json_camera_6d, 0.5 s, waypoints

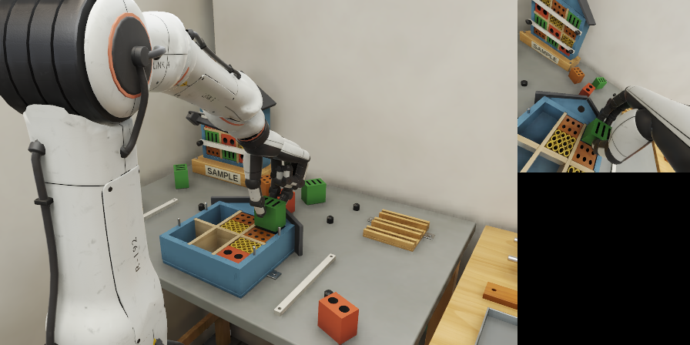R 24 65 961, 1 91 41, 62 -33 71, 35, tips 22 37 177, 34 92 178, 9 94 178, -14 60 79, -31 59 72. Base. Camera 1384, -2 -92 -39
{"arm": {"position": [0.024, 0.065, 0.961], "rotation": [-0.783, -0.244, 0.573, 0.622, -0.326, 0.712], "gripper": 0.035, "thumb": [0.022, 0.037, 0.177], "index": [0.034, 0.092, 0.178], "middle": [0.009, 0.094, 0.178], "ring": [-0.014, 0.060, 0.079], "little": [-0.031, 0.059, 0.072]}, "base": [0.000, 0.000, 0.000]}

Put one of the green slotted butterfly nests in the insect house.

{"arm": {"position": [0.025, 0.078, 0.966], "rotation": [-0.783, -0.243, 0.572, 0.622, -0.326, 0.712], "gripper": 0.020, "thumb": [0.024, 0.052, 0.173], "index": [0.032, 0.082, 0.175], "middle": [0.009, 0.088, 0.175], "ring": [-0.014, 0.062, 0.079], "little": [-0.030, 0.059, 0.073]}, "base": [0.000, 0.000, 0.000]}
